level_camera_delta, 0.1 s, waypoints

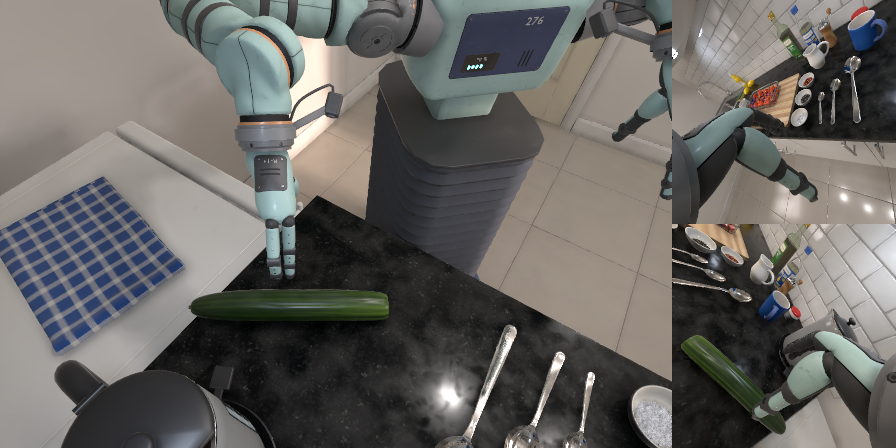R -59 407 304, 0 100 1, 5 1 -100, 79, tips 13 -6 105, 18 85 106, 3 86 105. L 369 335 367, 0 100 0, -18 0 98, 81, tips 13 10 103, 18 -89 104, 3 -90 105. Camera 576, 0 78 63, 100 -1 0

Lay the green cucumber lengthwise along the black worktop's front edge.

R498544493499499500492t500508502i500497501m500497501 L500500500500500500500
